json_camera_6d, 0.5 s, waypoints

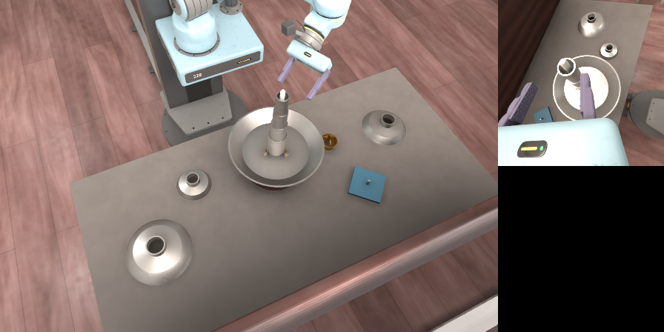R 83 -207 861, -53 83 14, -78 -55 30, 72. Base. Camera 991, 1 -49 -87
{"arm": {"position": [0.083, -0.207, 0.861], "rotation": [-0.325, -0.049, -0.944, -0.782, -0.548, 0.297], "gripper": 0.072}, "base": [0.000, 0.000, 0.000]}

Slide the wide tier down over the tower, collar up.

{"arm": {"position": [-0.034, -0.134, 0.827], "rotation": [-0.208, 0.095, -0.974, -0.925, -0.344, 0.164], "gripper": 0.072}, "base": [0.000, 0.000, 0.000]}
